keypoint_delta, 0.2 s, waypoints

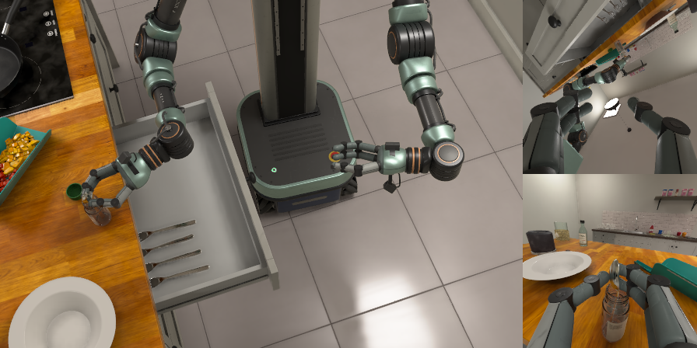R -455 1226 577, -80 9 -59, -60 -12 79, 4, tips 0 -9 143, 12 12 146, -12 12 146. L 108 1207 654, -99 7 9, -12 -57 -81, 50, tips 0 34 146, 12 -33 147, -12 -33 147. Camera 2265, -5 89 46, 100 6 0

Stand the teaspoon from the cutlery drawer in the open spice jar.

R500500500503501496497499505t500497500i500503500m500503500 L500500500499497497500502504t500500500i500500500m500500500
